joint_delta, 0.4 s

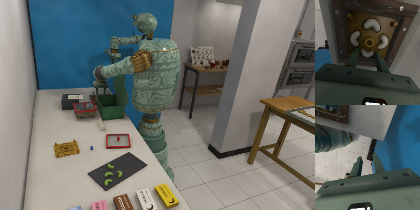R joints 112 69 -108 115 -118 101 -48, 422 -340 219, 1 0 -100, 88 -48 0, 31. L joints 71 -12 -91 57 95 -96 40, 446 -108 27, 0 0 -100, 87 50 0, 46. Torso joints 347. Base. Camera -213 1455 715, 11 -91 -40, -98 -16 10

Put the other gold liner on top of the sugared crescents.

L580540529612601403620488 B500500500
